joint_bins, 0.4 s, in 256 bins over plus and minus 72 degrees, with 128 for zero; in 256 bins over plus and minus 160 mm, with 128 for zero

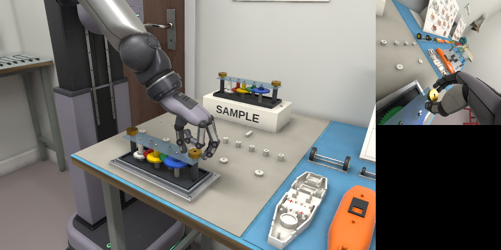R joints 124 41 12 98 44 6 -95, 541 -252 79, 0 1 -100, 97 23 0, 31, tips 12 17 105, 20 61 106, 6 61 105, -8 34 55. Torso joints 791. Base. Camera 822 -649 342, -55 73 -40, 80 60 0

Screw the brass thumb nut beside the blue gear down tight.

128 128 128 128 128 128 128 18 129 133 127 127 124 128 128 124 127 128 128 128 128 128 128 128
